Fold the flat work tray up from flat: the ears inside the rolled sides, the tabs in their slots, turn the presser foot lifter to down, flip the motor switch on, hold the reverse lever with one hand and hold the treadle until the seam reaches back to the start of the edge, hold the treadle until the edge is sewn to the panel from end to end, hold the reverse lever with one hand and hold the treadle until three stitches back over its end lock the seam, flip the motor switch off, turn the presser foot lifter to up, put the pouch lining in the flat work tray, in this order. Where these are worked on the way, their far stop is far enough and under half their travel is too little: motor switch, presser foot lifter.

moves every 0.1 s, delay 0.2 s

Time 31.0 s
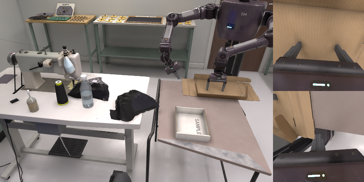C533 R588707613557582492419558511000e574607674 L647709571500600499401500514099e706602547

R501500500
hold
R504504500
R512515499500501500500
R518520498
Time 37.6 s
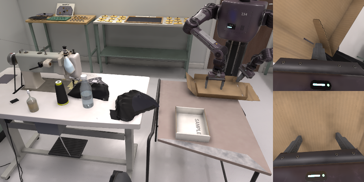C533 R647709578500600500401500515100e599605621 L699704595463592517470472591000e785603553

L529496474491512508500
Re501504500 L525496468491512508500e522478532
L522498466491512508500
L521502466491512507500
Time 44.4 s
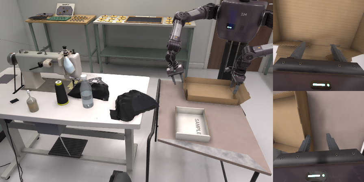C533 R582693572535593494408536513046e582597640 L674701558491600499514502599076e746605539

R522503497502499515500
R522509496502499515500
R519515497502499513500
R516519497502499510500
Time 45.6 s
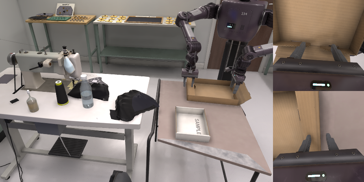C533 R596699569502600499401502515044e586597635 L674701559491600499514503599076e745605539

R501504502
hold
hold
hold
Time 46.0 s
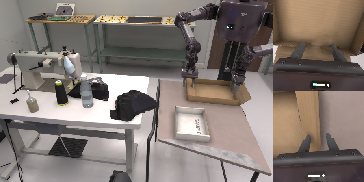C533 R596699568502600499401502515046e585597635 L674701558491600498514503599076e746605539

L501501502
R501503502501500500500
hold
hold
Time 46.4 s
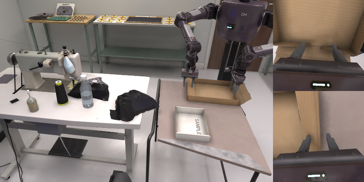C533 R596699568501600499401501515046e586596635 L674701558491600498514503599076e746605539

R497500505500501494500
R494496507499503487500
R487495508499502485500
R483496507498501485500
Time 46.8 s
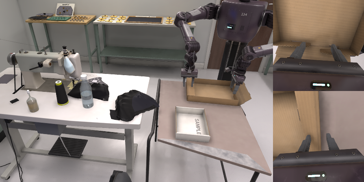C533 R595698569507600498402507516046e585596636 L674701558491600498514503599076e746605539

R479499506498500485500
R477501506498500486500
R475502506498500490500
R476503506499500495500
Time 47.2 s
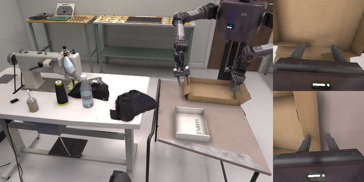C533 R587696571532595495407533517046e582598641 L674701558491600498514503599076e746605539

R485502504500500498500
hold
R500499501
hold
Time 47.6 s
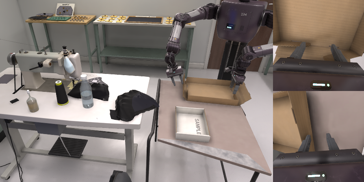C533 R580697572537593494409538517046e583599639 L674701558491600498514503599076e746605539

hold
hold
R501499502
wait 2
R501499501
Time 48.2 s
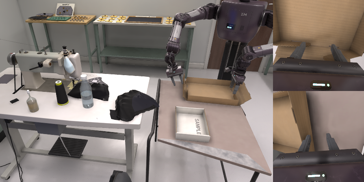C533 R580697573537593494409537517046e583599640 L674701558491600498514503599076e746605539

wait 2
L501490498503502499524
L502479495505504499534
L503472493
L505472495
L507476497
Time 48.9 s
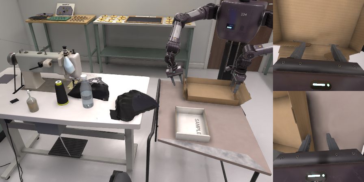C533 R579697573537593494409537517046e583599640 L674697557492600502517500599076e747603539

L510484498
L507492499
L503497500
hold
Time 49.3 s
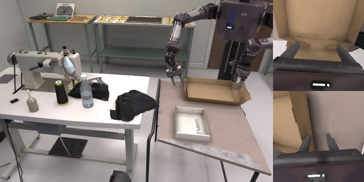C533 R580696573537593494409537517046e583599640 L677687555492600502518499598110e752598539

hold
L505500500500501500500
L508503499500501500490
L504516500
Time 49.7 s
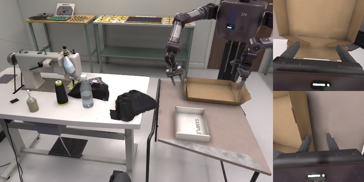C533 R579696573537593494409537517046e583599640 L677687555492600503518499598110e752598539

L497528502500500500472
L492527502
L490519502500500500480
L491515502
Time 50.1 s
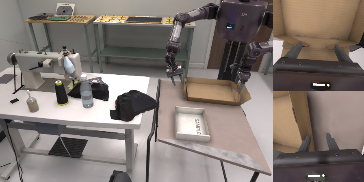C533 R580696573537593494409537517046e583599640 L678694555492600503519499598087e752601539

L494514502
L498517501
L501517501
L502512500
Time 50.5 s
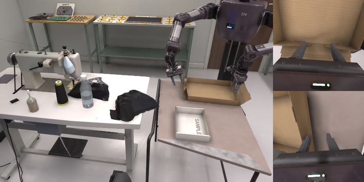C533 R580696573537593494409537516046e583599639 L674698555492600503519499598071e748604539

hold
L502507500
hold
R502499500
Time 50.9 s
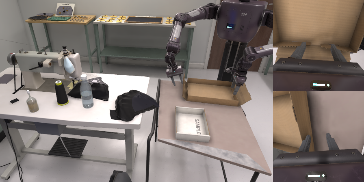C533 R580696573537593494409537517046e583599639 L674701556492600504519498598074e747605539

R507494498499501500500
R513490497499502500500
R519491496500502503500
R524495495501501506500
R525498495502500510500
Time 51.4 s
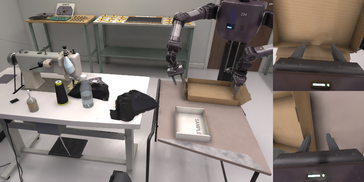C533 R582694572537593493409537518046e582598642 L674701556492600504519497598074e747605539

R524500496503500513500
R521504496503500515500
R518507497503500515500
R514511497503499514500
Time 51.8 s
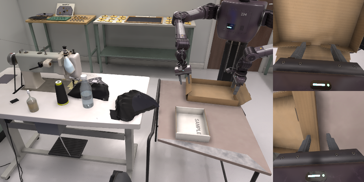C533 R592693570523597495405523519046e581597642 L674701556492600504519497598074e747605539

R509515498503499511500
R506518499502500506500
R503520501
R501520501
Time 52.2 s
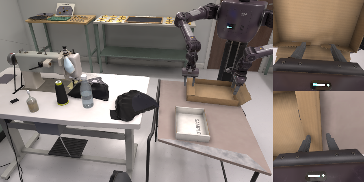C533 R598698569502600499402502519045e585597635 L674701556492600504519497598074e747605539

R500519502500500500500
R499517502
R497515502
R494509503
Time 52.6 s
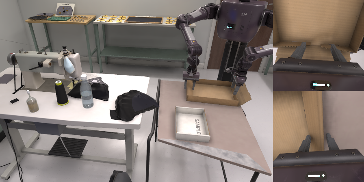C533 R599705568501600499402501519046e587601633 L674701556492600504519497598074e747605539

R492503503
R492502503
R493501503
hold
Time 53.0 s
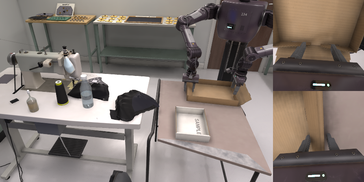C533 R598708568501600499402501519047e588603633 L674701556492600504519497598074e747605539

R494500503500500501460
hold
hold
hold
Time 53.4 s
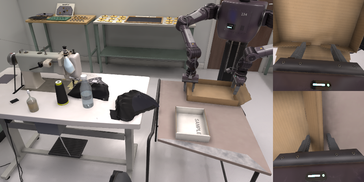C533 R598708569501600499402501519047e588603633 L674701556492600504519497598074e747605539

hold
R494500502
hold
hold
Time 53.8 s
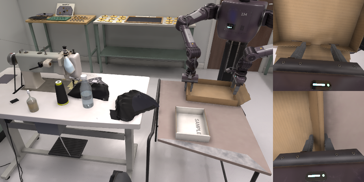C533 R597708569501600499402501519025e587603634 L674700556492600504519498598074e747605539

hold
hold
hold
hold
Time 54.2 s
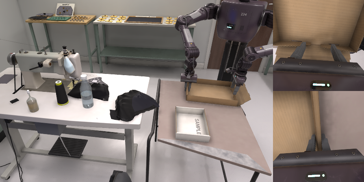C533 R595708569501600499402502520010e587603634 L674700556492600504519498598074e747605539

R503499498492499502500
R503499496484499504497
R503498495480499505497
R503497495479499504500e484500533
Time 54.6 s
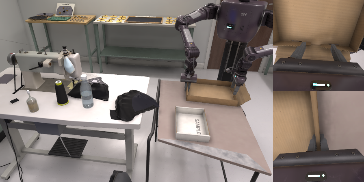C533 R595709569500600495402501520009e586603636 L674701556492600504519497598074e747605539

R503497495479499504500
R503497495479499504500
R504497495478499504500
R504497496478499503500
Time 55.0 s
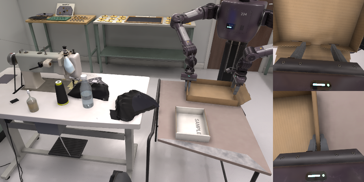C533 R595708567492593465402499520009e578603653 L674700556492600504519498598074e747605539

R504498496480499503500
R503499496482499504500
R503502497483498503500
R503505497485498503500
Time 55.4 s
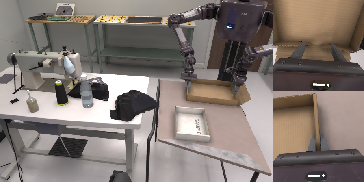C533 R595707565487580441402500521010e576607663 L674700556492600504520498598074e747605539

R503510499491499502500
R503514500
R503515501495499500500
hold
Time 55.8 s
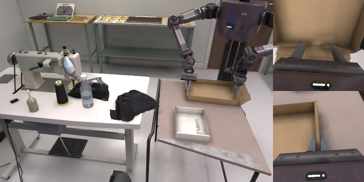C533 R594706564485571431402499520009e576609665 L674700556492600504519498598074e747605539

hold
L503497499501492501500
L505487498503484501500
L505479497504481502500
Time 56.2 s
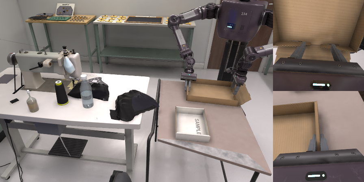C533 R594706564485571431402499520009e576609665 L674700556492600504518498598074e746605539

L505476497504482502500
L507477497504482502500
L511480496504482501470e521490503
L515484494504482501500e525491505
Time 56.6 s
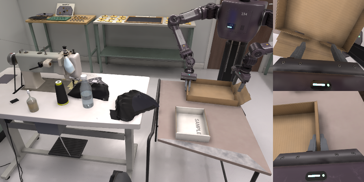C533 R594706564485571431402499520009e576609665 L677692554487599507491492599076e754603540

L517487494505482502500e526492507
L519491494505482502500e528494509
L521495494505482501500e528498511
L521499493505482501500
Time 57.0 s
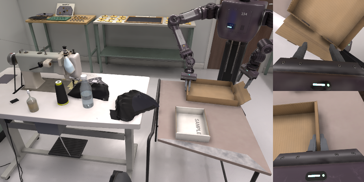C533 R594706564485571431402499520009e576609665 L684685552483598510464485592059e765599542

L521501494504482501500
L521502493504482502500
L521503493504482502500
L521506493505482501500
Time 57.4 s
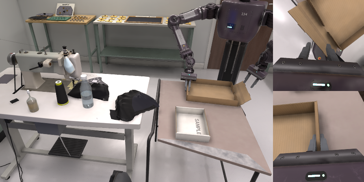C533 R594706564485571431402499520009e576609666 L693684549478597511440478577046e777598548

L519510495505482501500
L515515495504482502500
L511518496504482502500
L507521497504482501500
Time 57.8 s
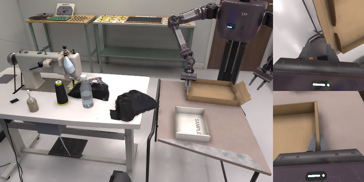C533 R594706564485571431402499520009e576609665 L703689546471595510421471553046e789597556

L504522498504483501500
L501523499505482502500
L497521500504483502500
L484507504503490503500
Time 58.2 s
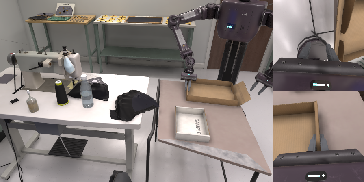C533 R594706564485571431402499520009e576609666 L705697545467594509411466531046e791598558

L471491507501497503500
L465481507500500502500
L465478507e480500485
L466483507500500497500e473502481
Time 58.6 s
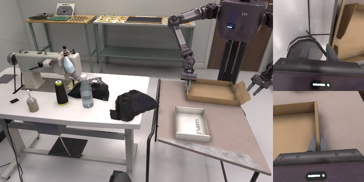C533 R594706564485571431402499520009e576609665 L697698547463592508409462518045e789600556

L468489507499500494500
L472495506498500490500
L476499505497500486500
L478504504497500484500
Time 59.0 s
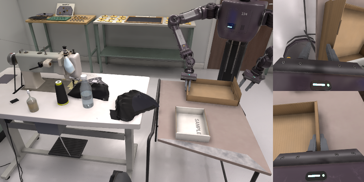C533 R594706564485571431402499520009e576609665 L682692550471595506406470518045e772603546

L479509504497501485500
R504515500 L482514503497501487500
L486518503498500489500e453503496
L492522502499500494500e468498498
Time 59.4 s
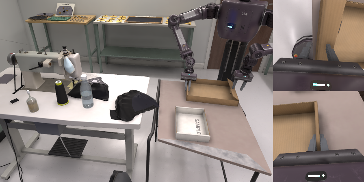C533 R594706564485571431402499520009e576609665 L675695551493600502402493520045e748606540

L496524501
L501523500
L503520500
L504519500500500499500
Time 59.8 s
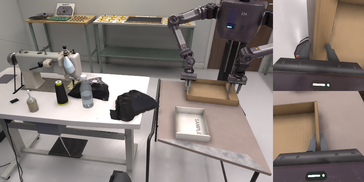C533 R594706564485571431402499520009e576609665 L672702552498600500402498520045e740605539

L506518499
L509515499
L509506498
L509503499
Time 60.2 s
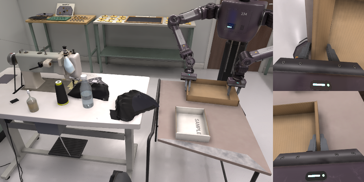C533 R594706564485571431402499520009e576609665 L672708552497600500402498520046e740608540

L508502499500500498460
hold
hold
L506502497
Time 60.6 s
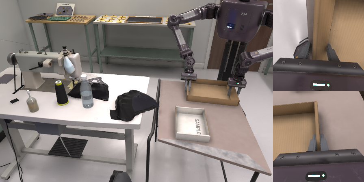C533 R595706564486571431402500520009e576609665 L673708552498600500402498520046e740609540

hold
hold
hold
hold
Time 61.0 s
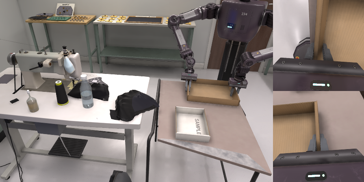C533 R595706564486571431402500520009e576609665 L674709552497600501402497520021e742608540

hold
hold
L500501499500500498500
L500500499
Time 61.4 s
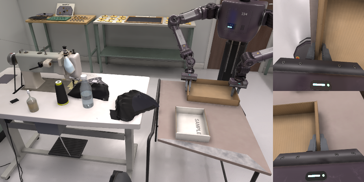C533 R595706564486571431402500520009e576609665 L675709552497600500402497520018e742608540

L500498500
L500497500
L499498500
hold
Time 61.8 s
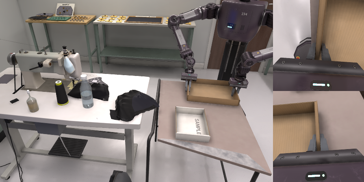C533 R595706564486571431402500520009e576609665 L675708551497600500402497520015e742608540

hold
L498501500
L498504500
L498504500
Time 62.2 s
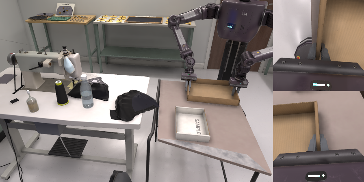C533 R595706564486571431402500520009e576609665 L675708551498600500402498520013e742608540

L498503500
hold
hold
hold
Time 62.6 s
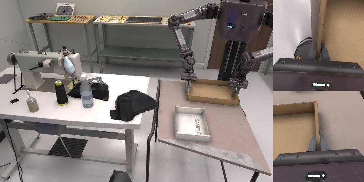C533 R595706564486571431402500520009e576609665 L675709551498600500402498520013e742608540

L498500499492500500500
L497499497484500502500
L496498496480500503500
L495498495479500505500
L495498495479500506500
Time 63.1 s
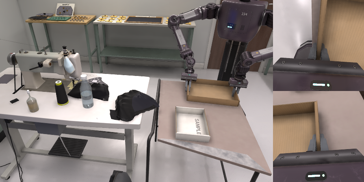C533 R595706564486571431402500520009e576609665 L676709551497599487402500520010e741609540

L496498496479499506500
L496499496479499506500e483508503
L496499496479499505500
L496500496480499505500
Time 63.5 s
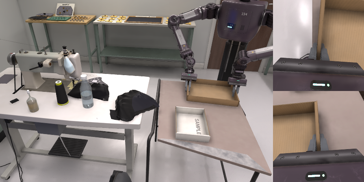C533 R595706564485571431402500520009e576609665 L675708549492591459402500520009e736611541

L497501496482499505500
L497503496483499505500
L497505496485499504500e492530514
L497508498490500503500e499523511
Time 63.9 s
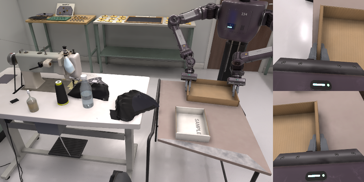C533 R595706564485571431402500521009e576609665 L675707547487576437402500521010e729618544

L497511498e499515507
Le497513506
L498511498
hold
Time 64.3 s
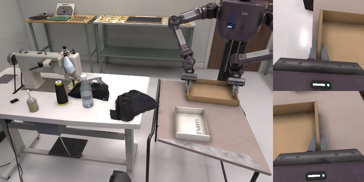C533 R595706564485571431402499521009e576609665 L674707547486572433402500520009e730621545

hold
R502515502495498500515 L498511499494500503515
hold
hold
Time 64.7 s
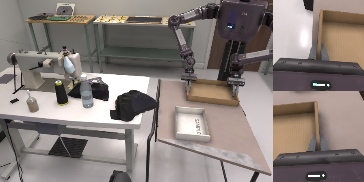C533 R595706564485571431402500521009e576609665 L674707547486572432402500520009e730622545

hold
hold
hold
R500509502 L499506498
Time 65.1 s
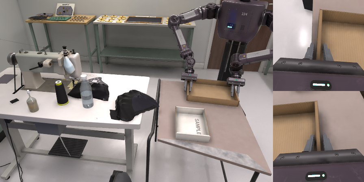C533 R595706564486571431402500520024e576609665 L674707547484573433402499521024e730620545

R500500502 L499497500e523541518
R500490502 L499488500e544555528
R501479501 L502480496e549552534
R502470500 L504472498e544539534
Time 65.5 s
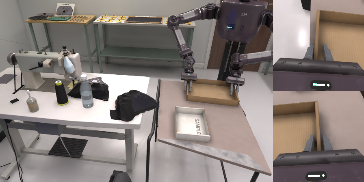C533 R595706564487571431402500519024e576609666 L672705547483572432402498522024e734624546

R502469500 L505470500e535526530
R499465502497501501476 L503463499497504501476e528506513
R496456505495503502500e497482519 L498450497497513502500e527477487
R494453510494505503500 L495444496497519503500e523453469
